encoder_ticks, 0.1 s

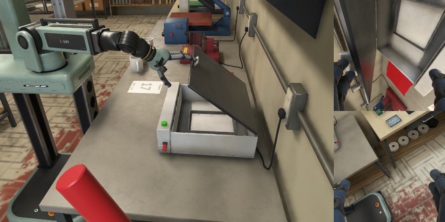R joints -1 113 112 38 -98 43, 577 -9 414, 16 61 -77, 88 -45 -17, 126, tips 0 -75 146, 12 74 147, -12 74 147. L joints 71 93 5 -45 -63 44, 82 731 264, -44 66 -61, 6 -66 -75, 126, tips 0 75 145, 12 -73 146, -12 -66 149. Torso joints 661. Camera 1054 824 692, -84 -13 -53, -13 99 -3
2031,3338,112,2480,930,2532,126,0,-75,146,12,74,147,-12,74,147,2855,3105,5,1540,1329,2550,126,0,75,145,12,-73,146,-12,-66,149,661

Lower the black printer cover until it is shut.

2030,3339,113,2479,930,2534,126,0,-75,146,12,74,147,-12,74,147,2789,3018,19,1462,1229,2769,123,0,75,145,12,-61,151,-12,-72,148,661
